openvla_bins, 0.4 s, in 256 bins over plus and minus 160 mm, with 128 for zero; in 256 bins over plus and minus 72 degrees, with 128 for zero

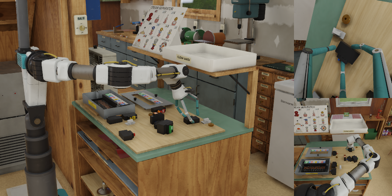R 240 102 1848, 44 79 43, -82 55 -17, 58, tips 0 -32 199, 32 18 200, -32 18 200. Base. Camera 1558, -1 -95 -30

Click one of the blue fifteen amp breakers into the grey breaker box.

119 81 110 128 128 128 62 128 128 128 125 126 127 130 127 127 128 128 128
